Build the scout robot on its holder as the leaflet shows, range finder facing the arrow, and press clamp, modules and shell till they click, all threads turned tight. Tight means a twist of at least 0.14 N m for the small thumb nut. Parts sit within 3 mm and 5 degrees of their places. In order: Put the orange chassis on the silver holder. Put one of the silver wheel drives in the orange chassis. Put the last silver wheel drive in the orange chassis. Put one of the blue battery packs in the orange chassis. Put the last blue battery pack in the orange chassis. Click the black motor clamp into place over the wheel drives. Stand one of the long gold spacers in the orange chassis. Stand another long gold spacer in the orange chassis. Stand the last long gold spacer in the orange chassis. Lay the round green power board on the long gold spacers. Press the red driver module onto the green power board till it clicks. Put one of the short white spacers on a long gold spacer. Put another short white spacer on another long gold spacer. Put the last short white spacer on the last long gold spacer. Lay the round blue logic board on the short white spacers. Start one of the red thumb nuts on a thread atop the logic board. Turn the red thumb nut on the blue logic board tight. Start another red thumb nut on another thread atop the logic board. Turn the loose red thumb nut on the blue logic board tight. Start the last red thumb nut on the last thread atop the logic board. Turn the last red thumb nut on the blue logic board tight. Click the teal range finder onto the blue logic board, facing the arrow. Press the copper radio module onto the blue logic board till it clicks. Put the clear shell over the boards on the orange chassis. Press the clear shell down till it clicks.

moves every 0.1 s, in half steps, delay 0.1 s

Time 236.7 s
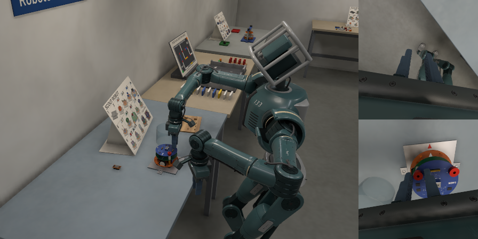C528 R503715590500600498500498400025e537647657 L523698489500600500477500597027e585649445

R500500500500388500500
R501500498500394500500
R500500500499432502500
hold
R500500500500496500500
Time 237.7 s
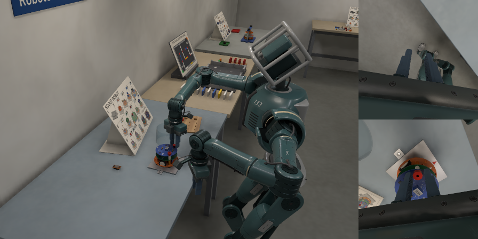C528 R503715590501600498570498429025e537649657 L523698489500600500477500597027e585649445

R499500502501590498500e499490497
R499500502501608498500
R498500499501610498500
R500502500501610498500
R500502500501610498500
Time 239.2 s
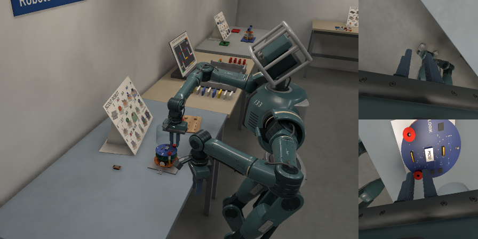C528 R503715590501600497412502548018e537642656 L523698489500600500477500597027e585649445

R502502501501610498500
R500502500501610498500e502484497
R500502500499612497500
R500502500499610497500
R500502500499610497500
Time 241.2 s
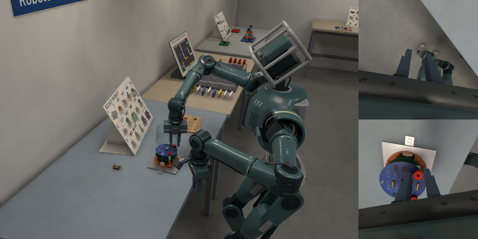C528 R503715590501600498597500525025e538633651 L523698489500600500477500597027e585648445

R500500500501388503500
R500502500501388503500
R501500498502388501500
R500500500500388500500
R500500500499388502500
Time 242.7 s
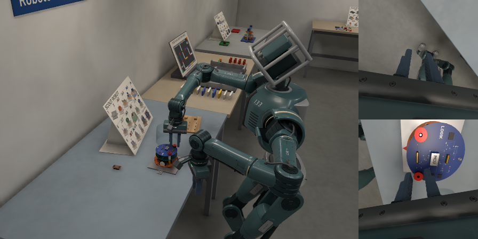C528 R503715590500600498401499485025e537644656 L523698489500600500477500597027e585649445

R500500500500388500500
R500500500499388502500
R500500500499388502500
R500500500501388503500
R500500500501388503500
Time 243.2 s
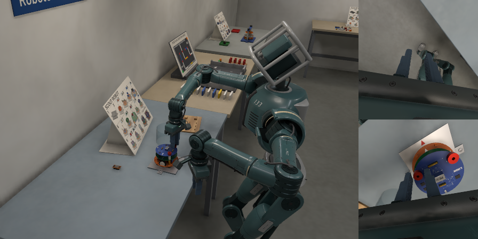C528 R503715590500600498461498408025e537647657 L523698489500600500477500597027e585649445

R500502500502390501500e500502500
R500502500500388500500
R500500500500388500500
R500500500499396502500
R500500500501434503500
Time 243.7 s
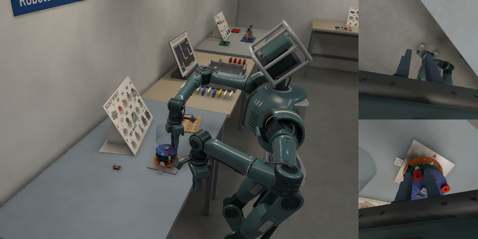C528 R503715590501600498557498418025e537649657 L523698489500600500477500597027e585648445

R502500501502474501500
hold
hold
R498500499500508500475
R498500499498522499500
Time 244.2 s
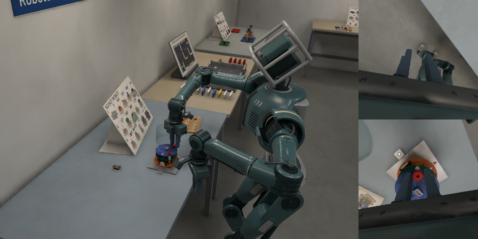C528 R503715590501600498572498430025e537649657 L523698489500600500477500597027e585648445

R501500498498554499500
R500500500500586500500e499492497
R500500500501602498500
R500500500499606497500
R500500500499606497500
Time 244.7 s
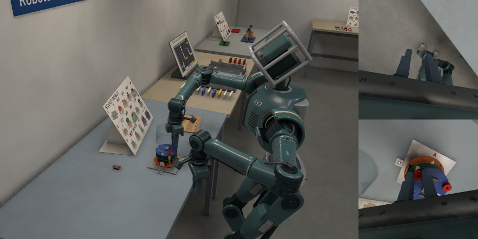C528 R503715590500600498516498401018e537647657 L523698489500600500477500597027e585649445

R500500500499608497500e501486498
R500500500501606498500
R500500500501606498500
R500500500501606498500
R500500500501606498500
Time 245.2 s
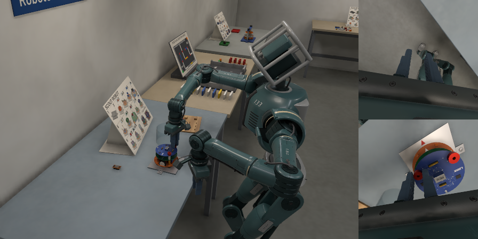C528 R503715590500600498428499431018e537645656 L523698489500600500477500597027e585649445

R500500500501606498500
R500500500501606498500
R500500500499606497500
R500500500499606497500e501486496
R499500502501606498500
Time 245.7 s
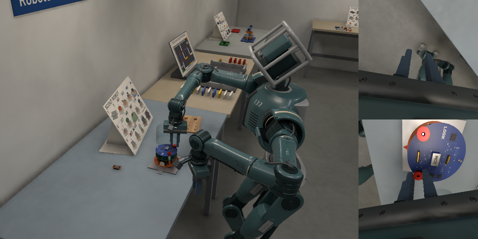C528 R503715590500600498402501520018e537643655 L523698489500600500477500597027e585649445

R499500502501606498500
R500500500501608498500
R500500500499606497500
R500502500499606497500
R500502500501606498500e502484494
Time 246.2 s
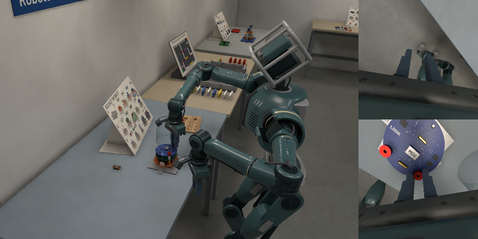C528 R503715590501600499460502592018e537640654 L523698489500600500477500597027e585648445

R500502500500606500500
R500500500500606500500
R500500500501606498500
R500500500499600497500
R499500502501566498500
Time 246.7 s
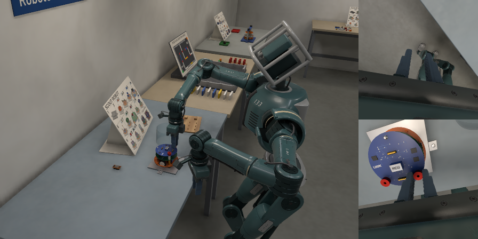C528 R503716590501600498551501586018e538637653 L523698489500600500477500597027e585648445

R501500503500526500500
hold
hold
R500500500501538498500e501488491
R500500500501568498500
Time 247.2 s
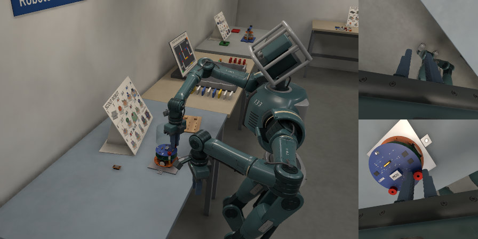C528 R503716590501600498569501573018e538636653 L523698489500600500477500597027e585649445

R500500500501554498500
R500500500500522500500
hold
hold
R500500500500536500500
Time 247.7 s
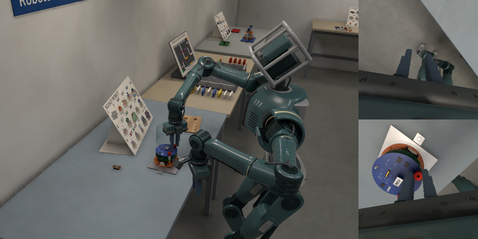C528 R503716590501600498588500548017e538634652 L523698489500600500477500597027e585649445

R500500500501566498500
R501500498501552498500
R500500500500522500500
hold
hold
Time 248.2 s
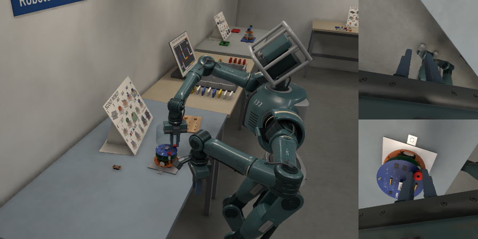C528 R503716590501600498598499518017e538633651 L523698489500600500477500597027e585649445

R500500500500502500510
R500500500500502500507
R500500500500500500500
hold
hold
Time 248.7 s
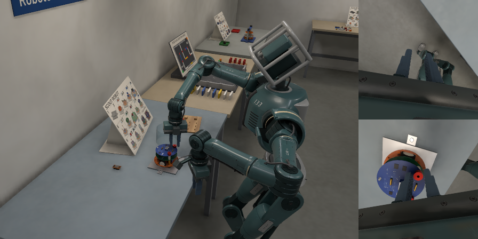C528 R503716590501600498599499517024e538633651 L523698489500600500477500597027e585649445

hold
R501478503
R500460510
R503466541
R508486578
R511500602
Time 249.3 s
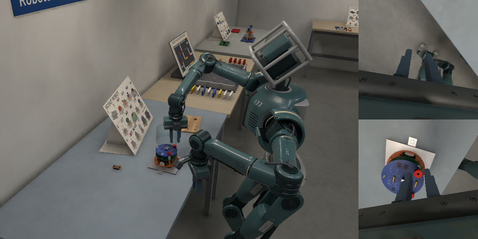C528 R504710596501600498599500517024e542629659 L523698488500600500477500597027e585649445

R511502609500498500500
R511504609
R512504610501498498500
R511504612503498499500
R509504610e553502568
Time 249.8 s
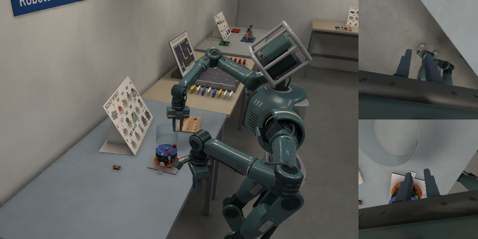C528 R507710624501600498598500519024e553630681 L523698489500600500477500597027e585649445

R511504609e555518569
R511504609501498498500e558530568
R511504612
R511504612
R511504609502498501500e559530548
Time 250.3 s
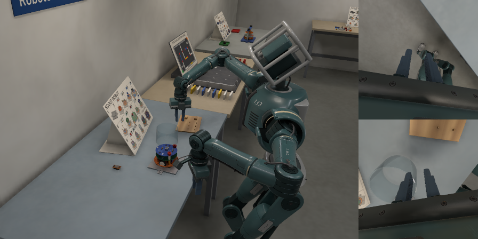C528 R509711653501600499598500520024e569636697 L523698489500600500477500597027e585649445

R512504607e560532543
R511506612
R511504609503498499500
R510512603
R509522591
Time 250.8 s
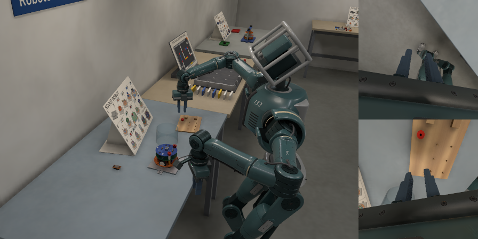C528 R512713682500600499598500522024e583643706 L523698489500600500477500597027e585649445

R507536561
R504542529
R500528510
R499510502
hold
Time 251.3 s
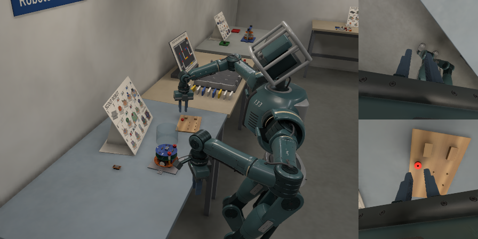C528 R513720693500600500598500522024e584646707 L523698489500600500477500597027e585649445

hold
R499518497500500500503
R499536497
R501550498
R501550498
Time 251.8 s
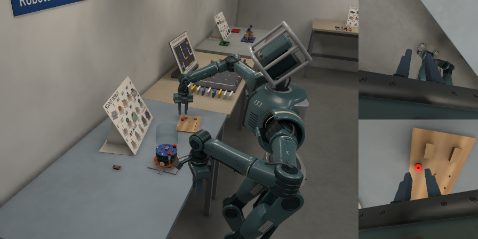C528 R513727692500600500598500522027e583647707 L523698489500600500477500597027e585649445

R501544498502498501500
R500532500
R500518500
hold
hold
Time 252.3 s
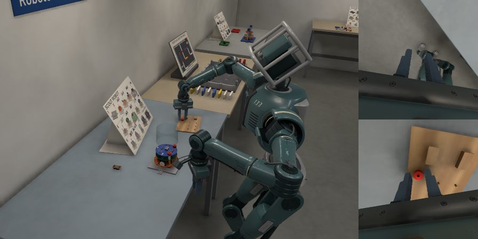C528 R513734692500600500597500522027e581649706 L523698489500600500477500597027e585649445

hold
R500500500500500500473
hold
hold
hold
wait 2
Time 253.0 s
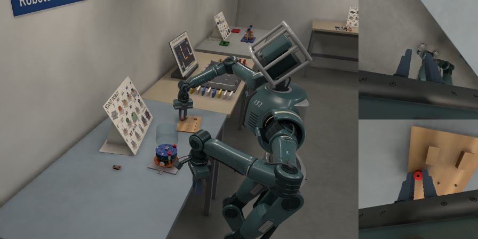C528 R513734692500600500597500522017e581649706 L523698489500600500477500597027e585649445

R500488500
R500468500
R500452500
R500448500
R498444499
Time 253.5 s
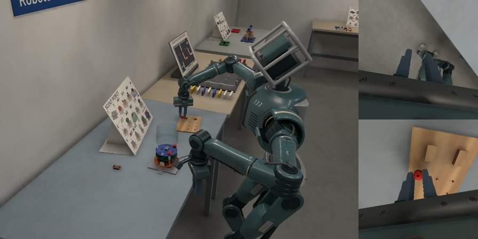C528 R513727692500600501597500523017e583647707 L523698489500600500477500597027e585649445

R499444497
R497444491498490499500
R493444478500472500500
R487454462500450500500e484480492
R482470444500430500500e473480486
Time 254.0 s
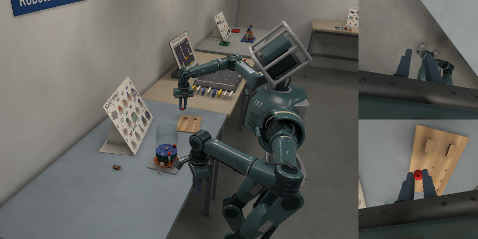C528 R512712689499600500594500535017e584644707 L523698489500600500477500597027e585649445

R481486436500418500500e464484482
R480496433500412500500
R481500432500412500500
R481500432500412500500
R478500432500414500500
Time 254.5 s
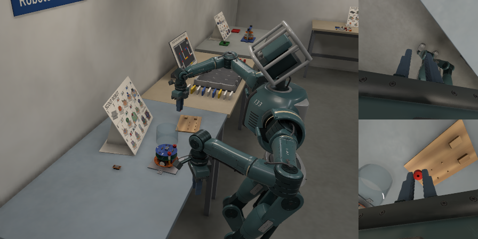C528 R507709672500600501544500590017e574641702 L523698489500600500477500597027e585648445

R478500432500412500500
R478500432500412500500e458490469
R480500433500412500500
R478498432500412500500
R480500433500412500500
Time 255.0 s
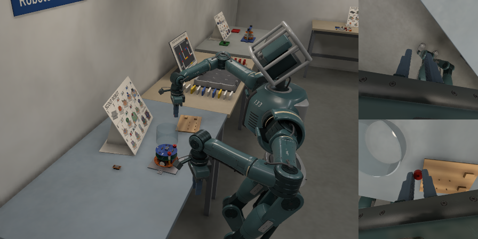C528 R502709654499600500466499594017e563640694 L523698489500600500477500597027e585649445

R481500432500412500500
R481500432500412500500
R478498432498412499500
R478500432498412499500e462500457
R478500432499412502500e464500456
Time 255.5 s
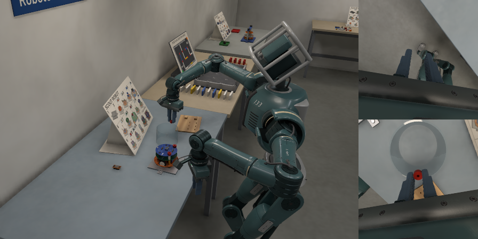C528 R497709637500600500409500541017e552641683 L523698489500600500477500597027e585649445

R481500432499412502500e465502455
R481500432500412500500
R481498432500412500500
R481500432500412500500
R480500433500412500500
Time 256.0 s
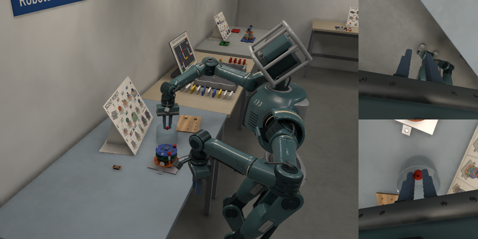C528 R492709619500600499407500463017e543643670 L523698489500600500477500597027e585648445

R478500432500412500500
R478500432500412500500
R481500432500412500500
R481500432498412499500
R482500434500414500500
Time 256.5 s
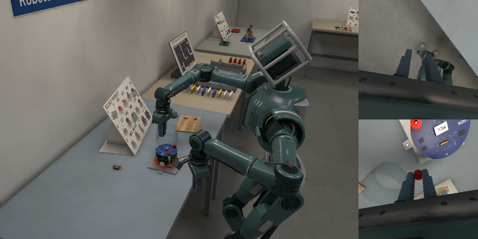C528 R486709601501600499462500408017e536646654 L523698489500600500477500597027e585648445

R481500439499418502500
R485508451499434502500
R490522469500458500500
R496524485500478500500
R499514494
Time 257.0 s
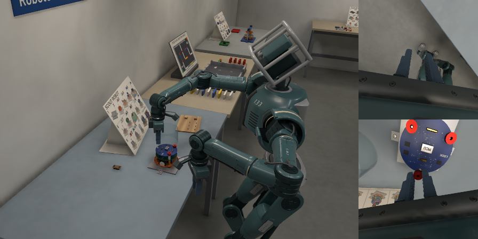C528 R483712588502600499518499402017e534650642 L523698489500600500477500597027e585648445

hold
R500498500500500500500
R500500500
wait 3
R498502499
R498504499
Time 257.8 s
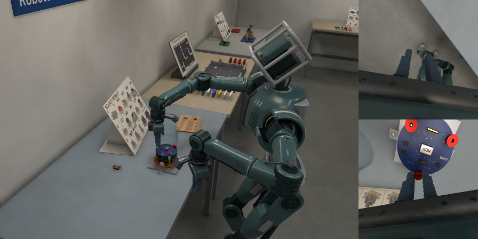C528 R482713588502600499520499402017e534650642 L523698489500600500477500597027e585648445

R498506499
R500508500
R500510500
R500508500500506500500
R500504500500544500500
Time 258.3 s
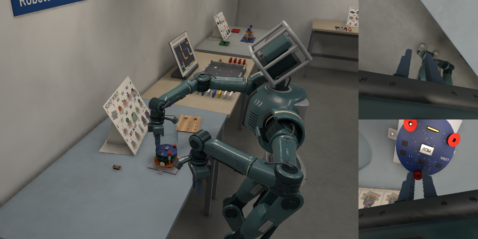C528 R482715588502600499518499402017e534651641 L523698489500600500477500597027e585648445

R500502500502586501500e499490497
R502502501503608499500
R502502501503614499500
R500502500501614498500
R500502500501614498500
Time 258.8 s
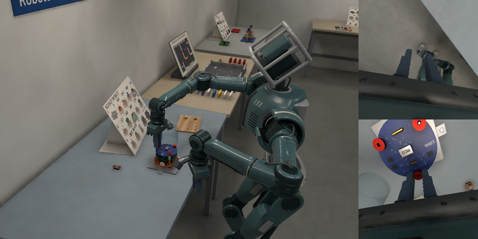C528 R482715588502600499434501425017e534650641 L523698489500600500477500597027e585649445

R500502500503614499500
R500502500503612499500
R500502500503614499500
R500502500503614499500
R500502500503614499500e501488496
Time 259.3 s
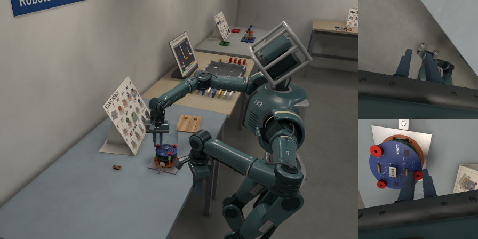C528 R482715588502600499402502518017e534648641 L523698489500600500477500597027e585649445

R500502500503612499500
R500502500503614499500
R500502500503614499500
R498502499502612501500
R498502499502612501500
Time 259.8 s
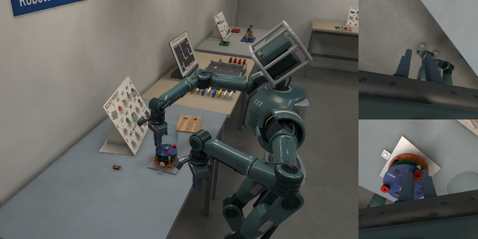C528 R483715588502600499465502593017e534646640 L523698489500600500477500597027e585648445

R498502499503612499500
R498502499503614499500e503488495
R498502499503614499500
R497502501502612501500
R497502501502612501500
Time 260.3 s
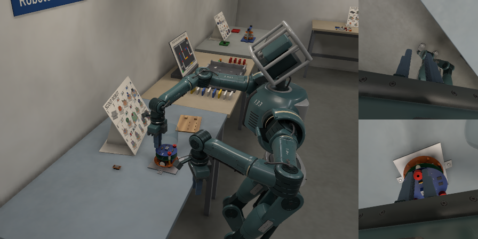C528 R483715588502600499561500579017e534644639 L523698489500600500477500597027e585648445

R499502502503614499500
R499502502503614499500e502482489
R499502502503614499500
R499502502503614499500
R499502502501606498500
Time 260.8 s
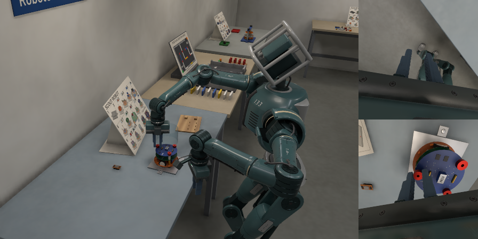C528 R482715587501600499599499488017e535640637 L523698489500600500477500597027e585648445

R499502502501566498500
R500502500501526498500
hold
hold
R502500501500454500510
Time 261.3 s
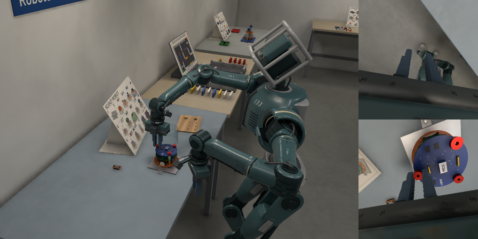C528 R482715588502600499591498459017e535639636 L523698489500600500477500597027e585648445

R502500501500410500508
R502498501500390500500
R500496500499388502500
R500498500499388502500
R500500500498388499500
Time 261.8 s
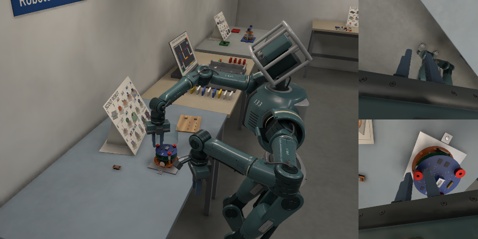C528 R483715588501600499588499548025e535642639 L523698489500600500477500597027e585648445

R500500500500390500500
R500500500499390502500
R501500498497388501500
R500500500497390501500
R498500499499390502500
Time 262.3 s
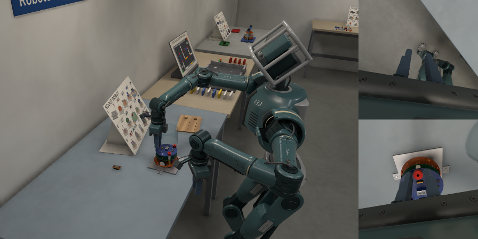C528 R483715588501600498507501600025e534645640 L523698489500600500477500597027e585648445

R500500500499390502500
R500500500499388502500
R500500500499388502500
R500500500500388500500
R500500500500390500500
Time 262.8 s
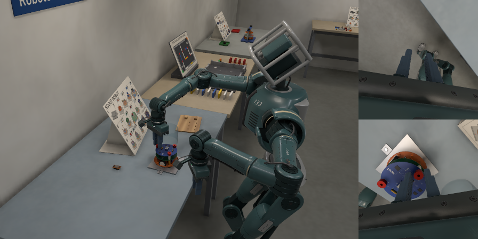C528 R483715588501600499419502559025e534647641 L523698489500600500477500597027e585648445

R500502500499388502500
R500502500497388501500
R500500500498390499500
R500500500500390500500e501500498
R500500500499388502500
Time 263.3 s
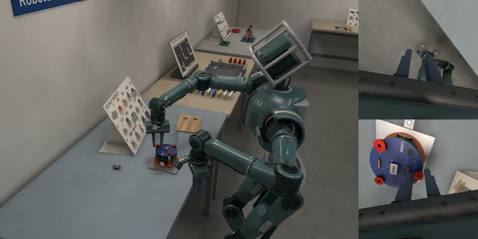C528 R483715588502600499407501464025e534649641 L523698489500600500477500597027e585648445

R500500500499388502500
R500500500499390502500
R500500500498388499500
R500500500498388499500
R500500500499388502500
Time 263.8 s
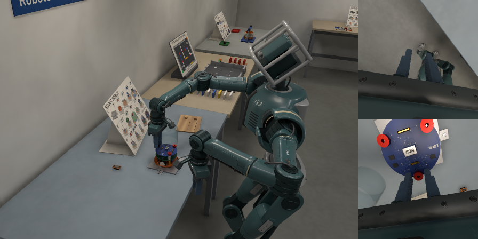C528 R483715588502600498481499402025e534651641 L523698489500600500477500597027e585648445

R500500500499390502500
R502500501500396500500
R500500500500434500500
R500500500500474500500
hold
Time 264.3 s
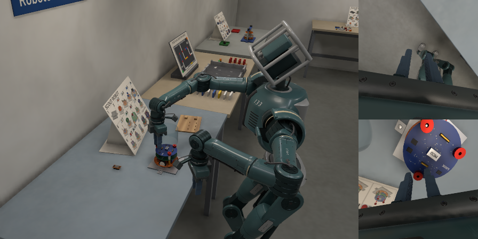C528 R483715588502600499549498413025e534652642 L523698489500600500477500597027e585648445

hold
R501500498500508500475
R501500498500522500500
R500500500500556500500
R499500497500590500500
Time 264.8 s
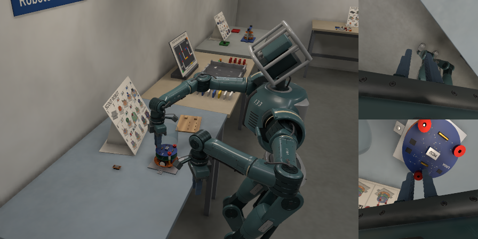C528 R483715588502600499531498405017e534651642 L523698489500600500477500597027e585648445

R498500499503606499500
R498500499503610499500e500488493
R500500500503612499500
R500502500502610501500
R500502500503610499500
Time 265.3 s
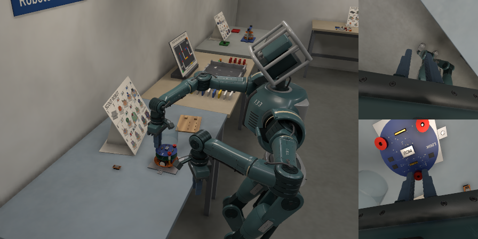C528 R483715587502600499438500421017e534649641 L523698489500600500477500597027e585649445

R499500502501612498500
R497500501501612498500
R499500502503612499500
R500500500503610499500
R500500500503610499500
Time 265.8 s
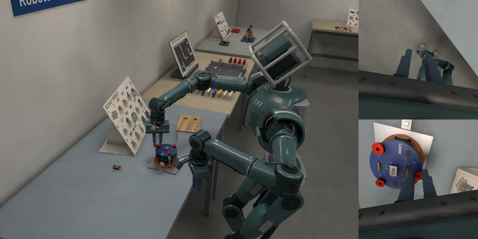C528 R482715588502600499400502510017e534649641 L523698489500600500477500597027e585649445

R499500502501610498500e501488496
R499500502501612498500
R500500500503612499500
R502500501503612499500
R502500501501610498500
